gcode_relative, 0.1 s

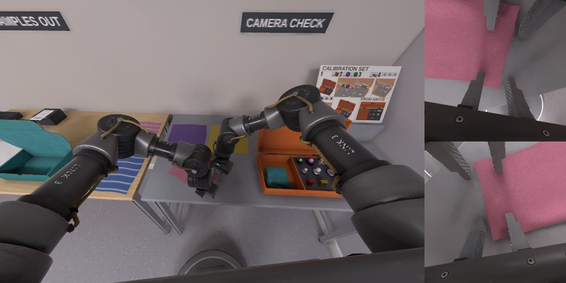R 493 -60 23, -17 18 -97, 61 79 4, 33. L 427 -11 22, 22 -11 -97, -60 -80 -4, 33. Base. Head -5 46. Camera 131 -7 660, 69 -6 -72, -9 -100 0

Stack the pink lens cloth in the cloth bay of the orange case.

T1 G91 G1 X-0.3 Y0.1 Z-0.7
T2 G91 G1 X0.0 Y-0.5 Z-0.9
